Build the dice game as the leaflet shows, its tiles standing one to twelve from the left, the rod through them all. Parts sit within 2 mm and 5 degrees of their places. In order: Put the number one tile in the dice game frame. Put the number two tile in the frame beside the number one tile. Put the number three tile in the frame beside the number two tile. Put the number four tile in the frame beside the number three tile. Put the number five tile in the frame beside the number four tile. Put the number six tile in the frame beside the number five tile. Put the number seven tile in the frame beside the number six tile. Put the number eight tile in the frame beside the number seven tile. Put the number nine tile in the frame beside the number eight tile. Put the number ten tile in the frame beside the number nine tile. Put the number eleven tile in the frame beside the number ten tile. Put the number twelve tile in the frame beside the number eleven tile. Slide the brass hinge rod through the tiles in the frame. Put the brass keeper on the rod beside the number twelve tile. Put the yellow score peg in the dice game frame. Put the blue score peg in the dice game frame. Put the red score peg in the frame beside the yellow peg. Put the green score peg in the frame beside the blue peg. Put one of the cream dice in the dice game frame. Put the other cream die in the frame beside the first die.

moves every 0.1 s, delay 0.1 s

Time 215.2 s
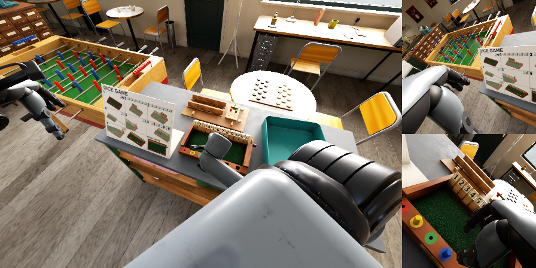C554 R512651340499600497514503599018t517522624i526570625m506544574r487540566e572619255 L407571309501600499556499417096t517513622i529394623m506393625r482393621e375556217 E466554

R522498548502505500500e495504527
R522499548502505499500e495503529
R522499547502506499500e496502530
R522498547502506500500
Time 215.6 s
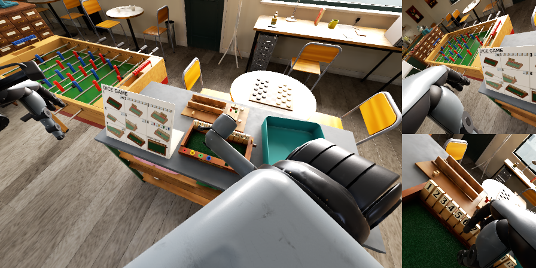C554 R521650360499600499521501598018t517523624i526570625m506544574r487540566e570621267 L407571309500600499556499417096t517513622i529394623m506393625r482393621e375556217 E466554

R522498548503505500500
R521499548503505499500
R521499547502506499500
R521499547502506500500
